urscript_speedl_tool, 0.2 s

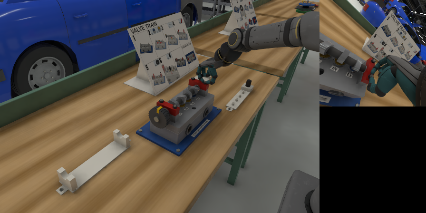R 179 409 772, 0 100 -1, -59 0 81, 3, tips 10 27 90, 16 48 92, 5 37 53. Base. Camera 1388, 2 56 83, 100 -3 0

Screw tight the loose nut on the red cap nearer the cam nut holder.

speedl(in_tool([0.004, -0.001, 0.000, 0.00, 0.00, -0.02]), a=5)
rq_move(255)
set_thumb([0.000, 0.000, 0.000])
set_index([0.000, 0.000, 0.000])
set_middle([0.000, 0.000, 0.000])
set_base([0.000, -0.001, 0.00])
